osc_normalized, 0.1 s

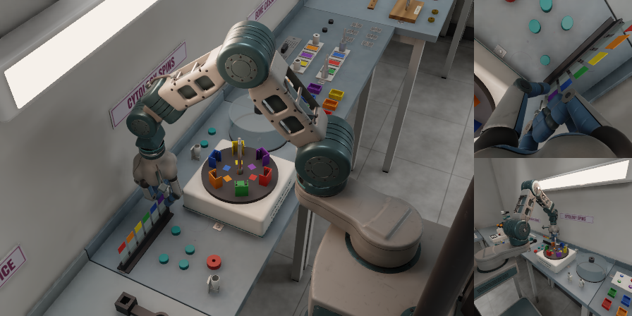R 595 47 78, 0 -1 -100, 100 0 0, 21, tips 0 -20 158, -23 0 97, 0 20 157, 15 0 128. Base. Camera 25 736 1055, 33 -64 -69, -89 -45 -1

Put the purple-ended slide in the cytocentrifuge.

[0.000, 0.000, 0.000, 0.000, 0.000, 0.000, 0.90, 0.000, 0.065, -0.005, 0.000, 0.000, 0.000, 0.000, -0.059, 0.001, 0.000, 0.000, 0.000, 0.000, 0.000, 0.000]
